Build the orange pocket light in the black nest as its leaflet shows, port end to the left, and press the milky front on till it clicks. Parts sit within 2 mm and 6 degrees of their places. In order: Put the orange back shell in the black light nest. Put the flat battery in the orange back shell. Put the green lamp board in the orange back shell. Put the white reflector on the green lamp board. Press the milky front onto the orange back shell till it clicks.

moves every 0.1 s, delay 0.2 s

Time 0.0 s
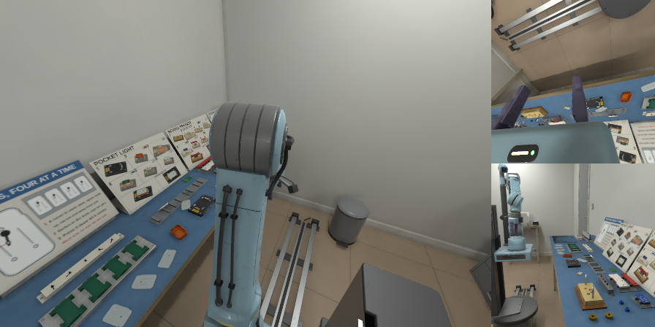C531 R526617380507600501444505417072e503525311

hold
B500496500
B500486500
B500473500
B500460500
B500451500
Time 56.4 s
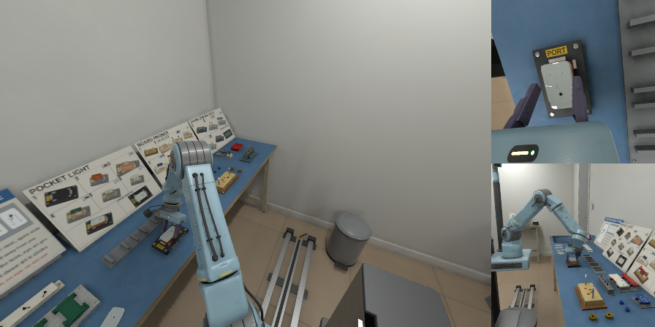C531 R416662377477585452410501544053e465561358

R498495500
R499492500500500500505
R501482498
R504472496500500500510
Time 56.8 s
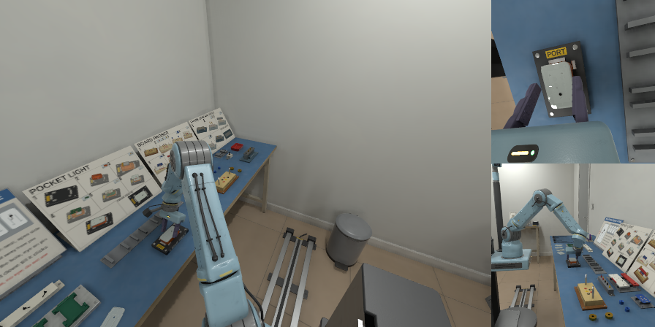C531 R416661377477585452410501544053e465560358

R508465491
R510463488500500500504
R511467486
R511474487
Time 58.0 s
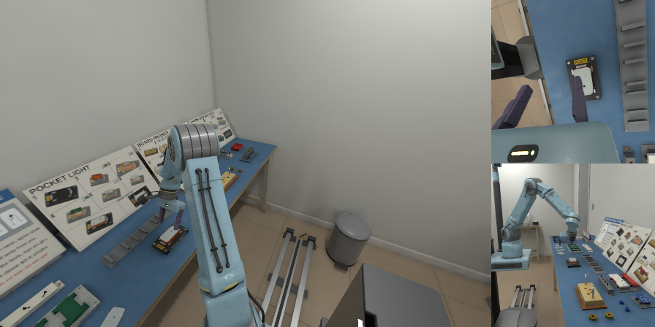C531 R422638370477585452410501544068e472544343

hold
hold
hold
hold
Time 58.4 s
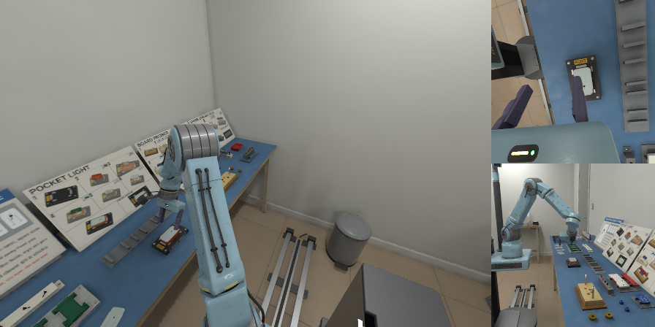C531 R422638370477585452410501544068e472544343

hold
hold
hold
hold
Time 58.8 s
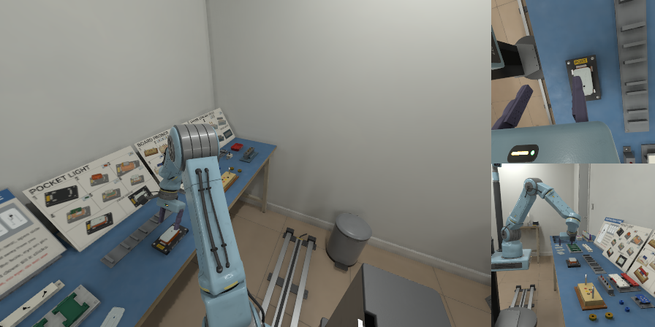C531 R422638370477585452410501544068e472544343

done
